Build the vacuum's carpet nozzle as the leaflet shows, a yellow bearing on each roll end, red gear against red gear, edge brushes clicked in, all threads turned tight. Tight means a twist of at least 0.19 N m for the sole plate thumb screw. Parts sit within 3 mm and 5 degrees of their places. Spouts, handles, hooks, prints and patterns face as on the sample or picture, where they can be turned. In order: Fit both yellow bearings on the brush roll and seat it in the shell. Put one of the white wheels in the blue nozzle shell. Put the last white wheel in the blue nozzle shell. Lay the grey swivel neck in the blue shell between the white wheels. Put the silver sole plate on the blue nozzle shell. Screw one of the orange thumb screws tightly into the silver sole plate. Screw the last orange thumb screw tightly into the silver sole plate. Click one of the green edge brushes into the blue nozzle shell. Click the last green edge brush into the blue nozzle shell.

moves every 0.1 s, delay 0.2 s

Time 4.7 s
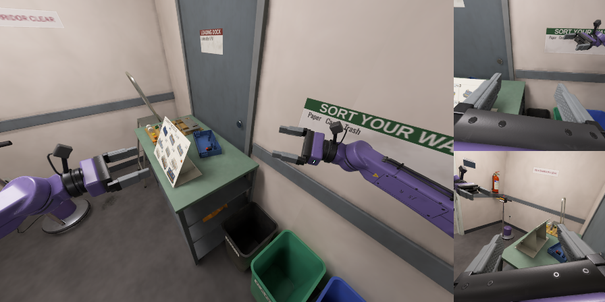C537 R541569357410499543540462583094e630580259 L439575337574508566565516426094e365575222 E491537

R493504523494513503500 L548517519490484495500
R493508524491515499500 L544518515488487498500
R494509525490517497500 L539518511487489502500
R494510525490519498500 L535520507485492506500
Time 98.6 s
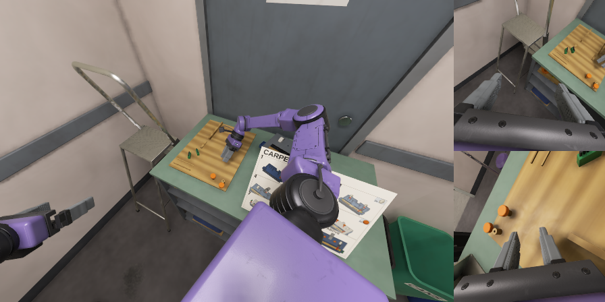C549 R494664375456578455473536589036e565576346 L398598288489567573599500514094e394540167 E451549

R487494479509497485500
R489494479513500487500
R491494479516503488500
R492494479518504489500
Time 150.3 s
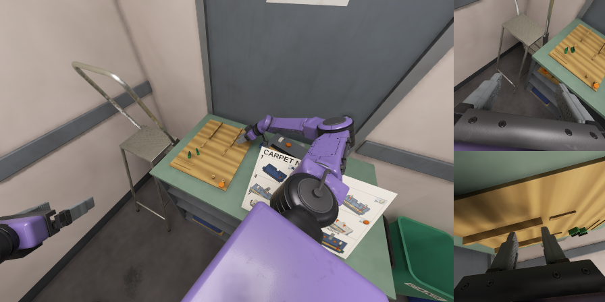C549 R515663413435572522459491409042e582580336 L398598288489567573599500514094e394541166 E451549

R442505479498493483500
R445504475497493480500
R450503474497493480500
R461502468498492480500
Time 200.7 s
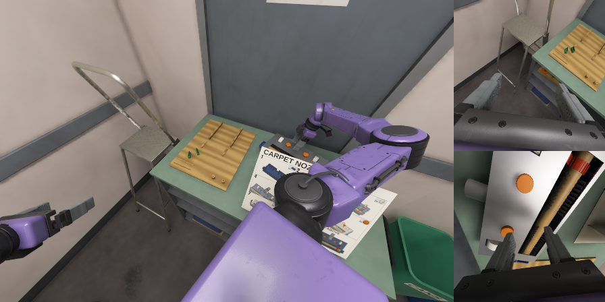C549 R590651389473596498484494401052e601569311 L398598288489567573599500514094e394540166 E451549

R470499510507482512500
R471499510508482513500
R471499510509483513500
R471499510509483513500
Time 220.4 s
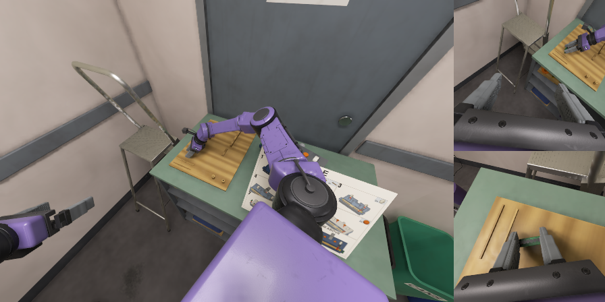C549 R443671392440580498496500600036e534583351 L398598288489567573599500514094e394541166 E451549

R500493500500500500490
R503488500500501500500
R508482500499503501500
R518479500497505502500
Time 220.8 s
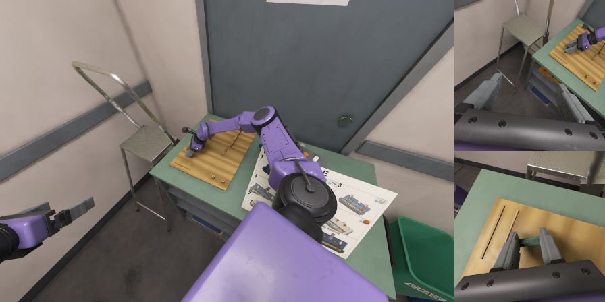C549 R443669392440580498497500600036e534582351 L398598288489567573599500514094e394541166 E451549

R530478501495509502500
R542481501493513503500
R553485502491516504500
R561489502490518506500
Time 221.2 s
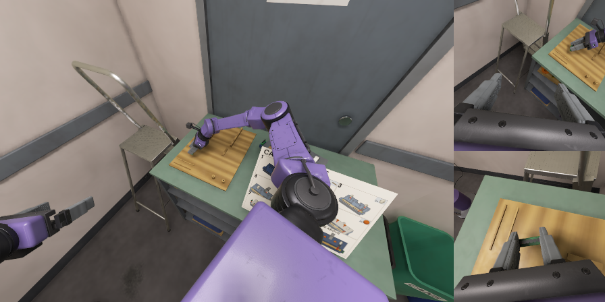C549 R450662392439579500505503600036e542578351 L398598288489567573599500514094e395541166 E451549

R564490503489518507500
R565491502489519507500
R565491502488518507500
R562491502488518506500
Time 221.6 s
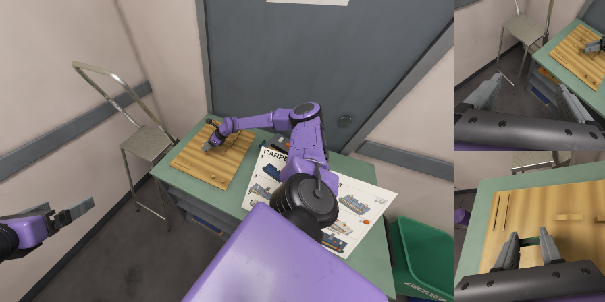C549 R471658393434575505526516595036e563576346 L398598288489567573599500514094e394541166 E451549

R559492502487517505500
R552493501487517502500
R544494500487517500500
R534495498487517497500
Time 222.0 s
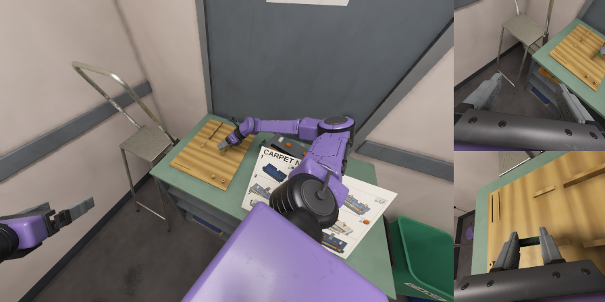C549 R493655394430571510544533584036e583580335 L398598288489567573599500514094e394541166 E451549

R526497496487517494500
R522498495487517492500
R520498495487517491500
R520498495488517491500e506492494
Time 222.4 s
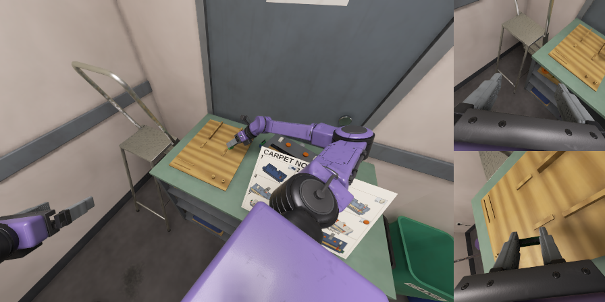C549 R505653393435575513562542566036e591582326 L398598288489567573599500514094e394541166 E451549

R520498495488518491500
R520498495489518492500
R520497495490519492500
R519497495490519492500
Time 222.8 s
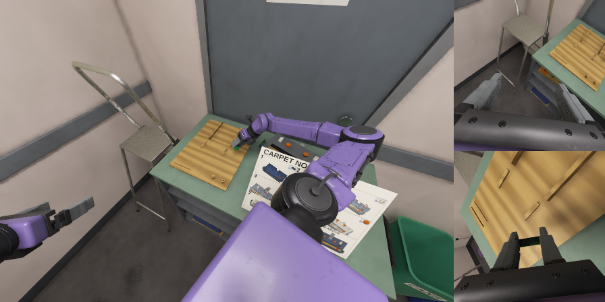C549 R513652391447584513579543544036e594579324 L398598288489567573599500514094e394541166 E451549

R520497495491519491500
R520497495491519491500
R520497495492520492500
R520497495493521492500
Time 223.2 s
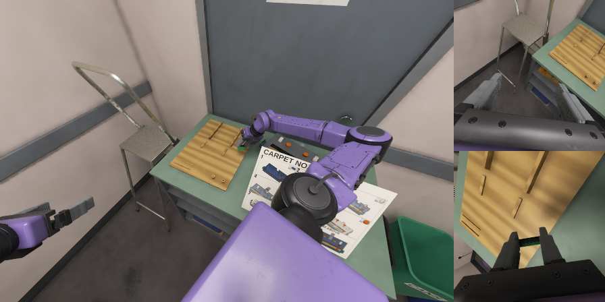C549 R520651389459590514590538519036e596578321 L398598288489567573599500514094e394541166 E451549

R520497495494521492500
R520497494494521492500
R520497494495521492500
R520497494496521492500
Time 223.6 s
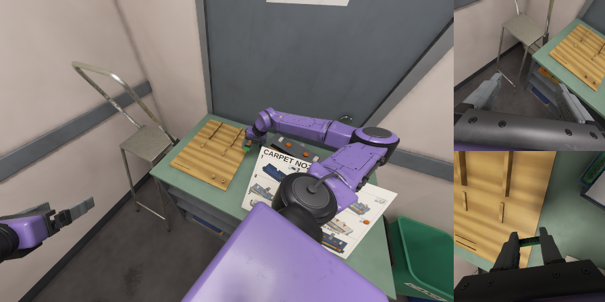C549 R527650387472595515595530491036e597577319 L398598288489567573599500514094e394541166 E451549

R520496495496521492500
R521496495497521492500
R520496495498521492500
R520497495499521492500
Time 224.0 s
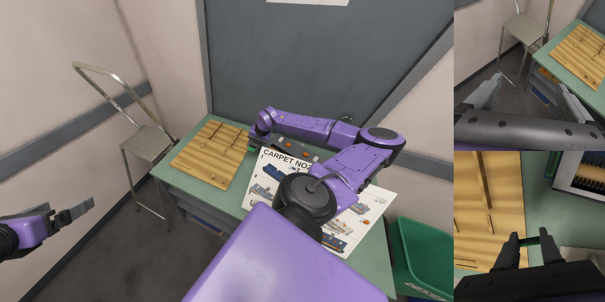C549 R535649385485598516592520465036e598576317 L398598288489567573599500514094e394541166 E451549

R520496495499521492500
R521496494500521492500e501494498
R521496494501522492500e501493497
R521496495502522492500
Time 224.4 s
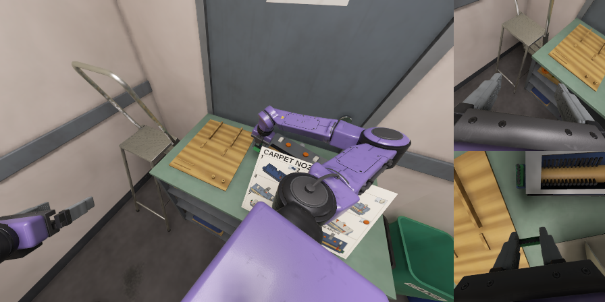C549 R542648383499599517581511442036e599575316 L398598288489567573599500514094e394541166 E451549

R520496495502521492500
R520495495502521493500
R522497493502521493500
R524498491501522494500
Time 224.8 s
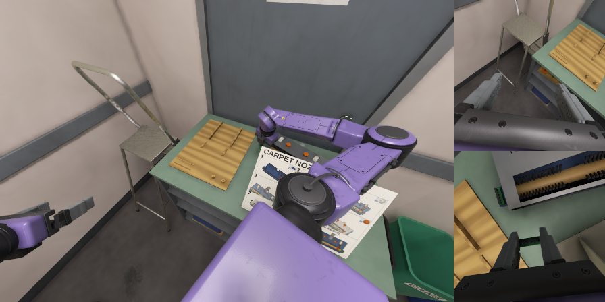C549 R550646382513598517563505422036e600572314 L398598288489567573599500514094e394541166 E451549

R527499489500521495500
R529501486498522496500
R532503484497522497500
R533504483496522497500
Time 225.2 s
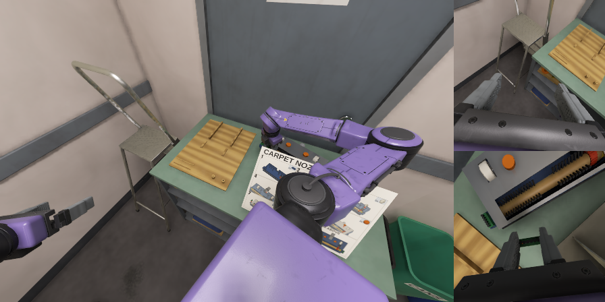C549 R558645378524596513540503409036e601572312 L398598288489567573599500514094e394541166 E451549

R534504482496522497500e505494488
R534504482495522496500
R534503482495522496500
R534503482496522495500
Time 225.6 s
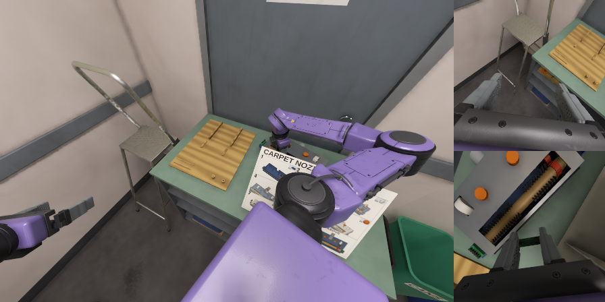C549 R570647372529596502514498401036e603571308 L398598288489567573599500514094e394541166 E451549

R534503482496522494500
R535504482497522493500
R534504482497521493500
R534503482497521492500
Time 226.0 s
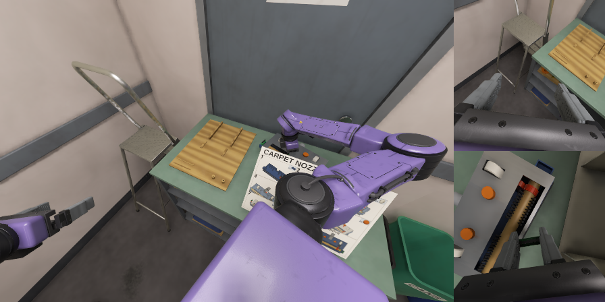C549 R583648366534593488486492401036e604569304 L398598288489567573599500514094e394541166 E451549

R534503482497521491500
R534503482497521490500
R534503482498520490500e500494498
R533503483498519489500
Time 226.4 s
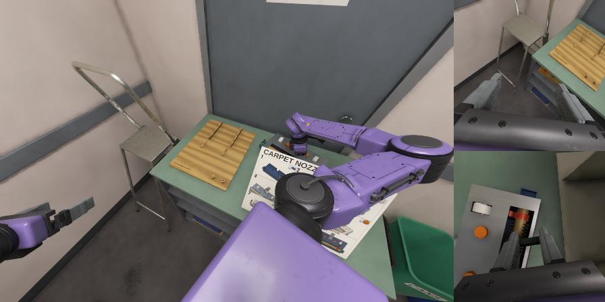C549 R595650359538589475459492409036e605569302 L398598288489567573599500514094e394541166 E451549

R532504483498518489500
R528506485499516490500
R523508488499513492500
R515509492499509494500
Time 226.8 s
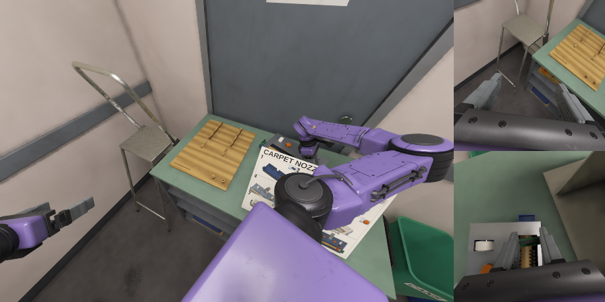C549 R607651353542583463438496422036e605567302 L398598288489567573599500514094e394541166 E451549

R508508496499505497500
R504506498500503498500
hold
hold
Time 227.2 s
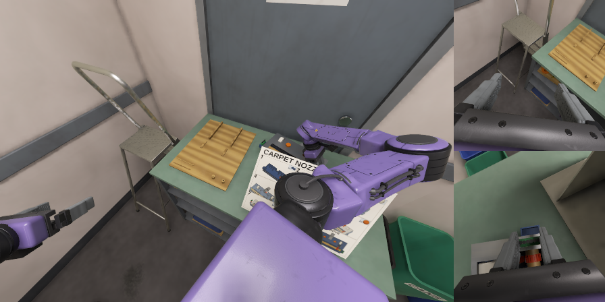C549 R612654350543580458430500429036e605568302 L398598288489567573599500514094e394541166 E451549

hold
R501501499
R502502497
R505504495
R507505493
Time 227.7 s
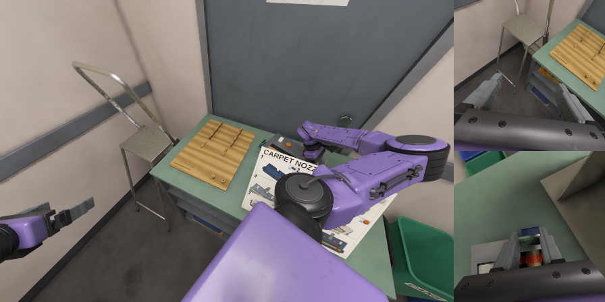C549 R612655350543580458429501429036e605569303 L398598288489567573599500514094e394541166 E451549

R508506492500500501500
R508506491
R507508492
R505509494
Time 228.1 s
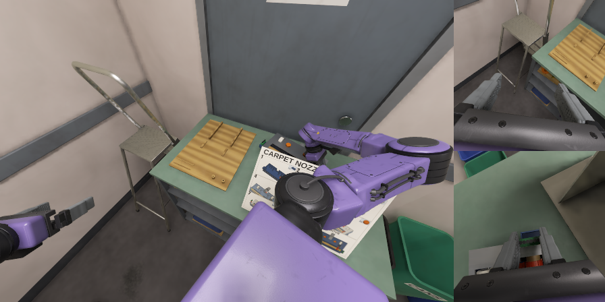C549 R615656348543580458429500429036e606569301 L398598288489567573599500514094e394541166 E451549

R503510497
R501510499
R500508500
R500506500
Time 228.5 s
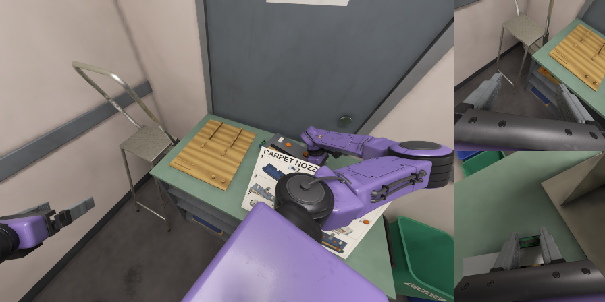C549 R617660345542580457429500430036e606570299 L398598288489567573599500514094e394541166 E451549

hold
hold
hold
R500502500
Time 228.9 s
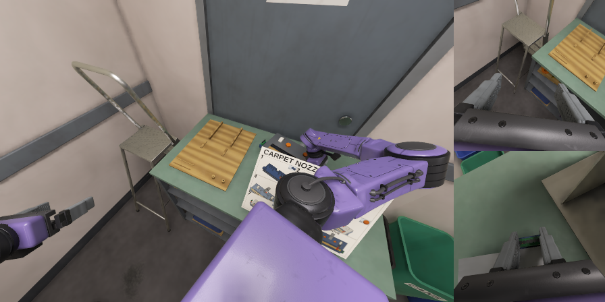C549 R617662345542580457429500429036e606572300 L398598288489567573599500514094e394541166 E451549

R500504500
R500507500
R500511500
R500513500499500501500
R500514500
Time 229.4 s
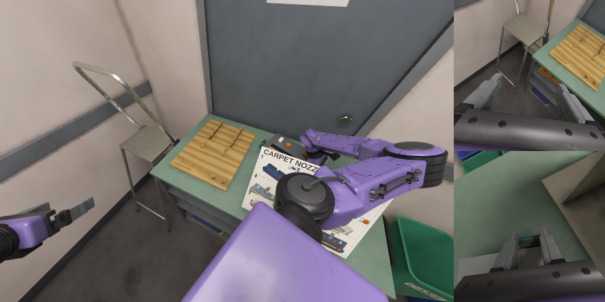C549 R617662346543580458429501429036e606572301 L398598288489567574599500514094e395541167 E451549

hold
hold
R500514500
hold
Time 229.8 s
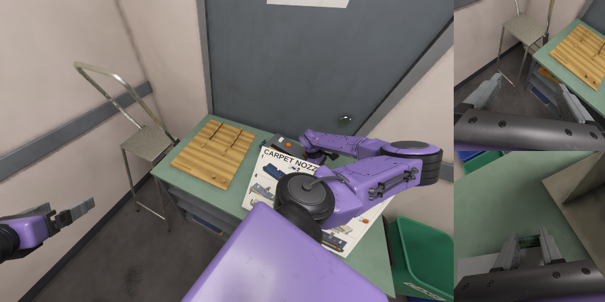C549 R618663347544579457429501429036e606573303 L398599288489567574599500514094e395541168 E451549

hold
R500509500
R500504500
R500502500
R500500500
R500499500
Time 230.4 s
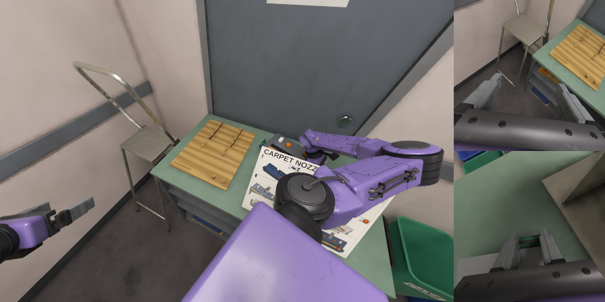C549 R617663346544579457429501429036e606572302 L398598288489567574599500514094e395541167 E451549

R500498500
hold
hold
hold
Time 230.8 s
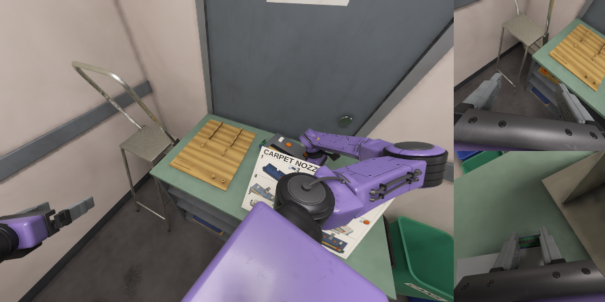C549 R617662345543579457429500429036e606572300 L398598288489567573599500514094e394541166 E451549

hold
R499498500500500501516
hold
hold
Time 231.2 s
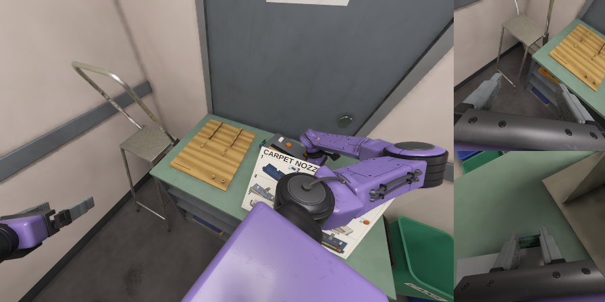C549 R617663345543580457429500429036e606572300 L398598288489567573599500514094e394541166 E451549

R499500499
R500498499
R500494500
R499484500
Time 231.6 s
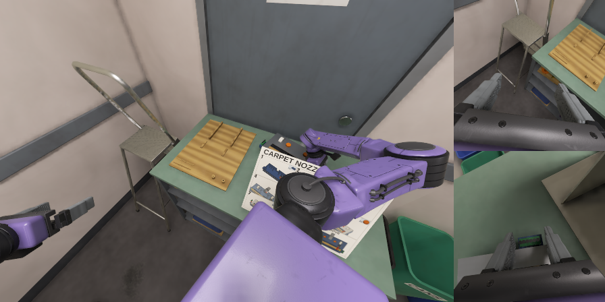C549 R617662346542580457429500429052e606572300 L398598288489567573599500514094e394541167 E451549

R495474500
R490465501
R483459502e498477497
R478457503e497477498
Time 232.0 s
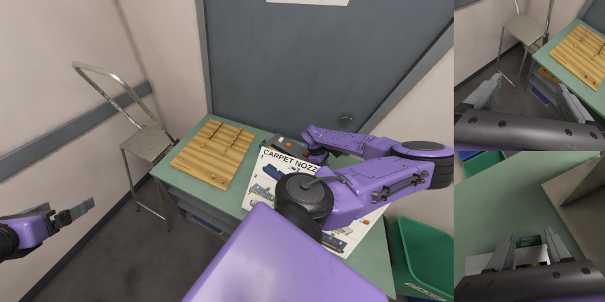C549 R616656345542580457429500429052e606569298 L398598288489567573599500514094e394541166 E451549

R475457503
R478464502
R483472502
R489483501
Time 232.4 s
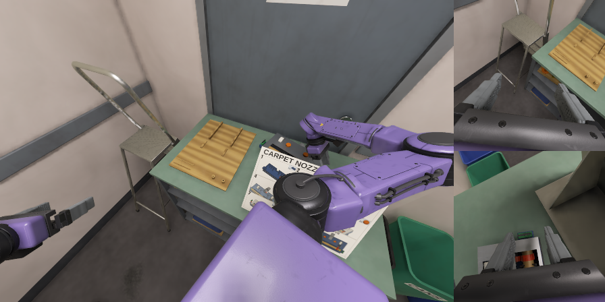C549 R608640347542580458429500429052e606562297 L398598288489567573599500514094e394541166 E451549

hold
hold
R500500500
hold
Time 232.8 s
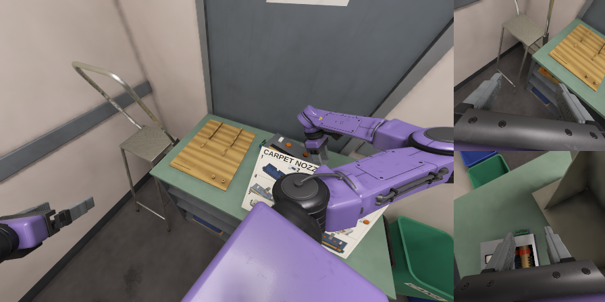C549 R605634347542580457429500429052e605558297 L398598288489567573599500514094e394541166 E451549

hold
hold
hold
hold
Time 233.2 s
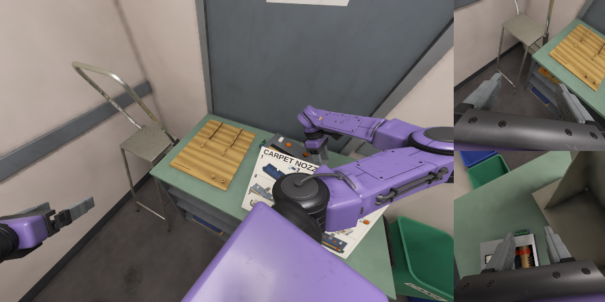C549 R605634347542580457429500429052e605558297 L398598288489567573599500514094e394541166 E451549

hold
hold
hold
hold
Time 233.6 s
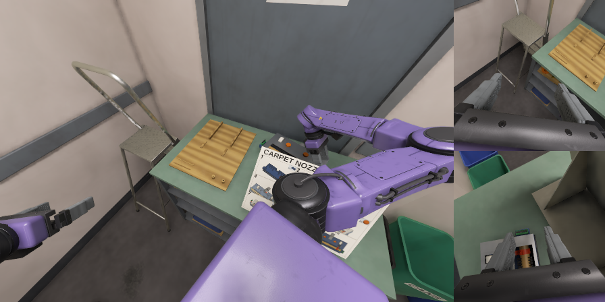C549 R605635347542580457429500429052e605558297 L398598288489567573599500514094e394541166 E451549

done
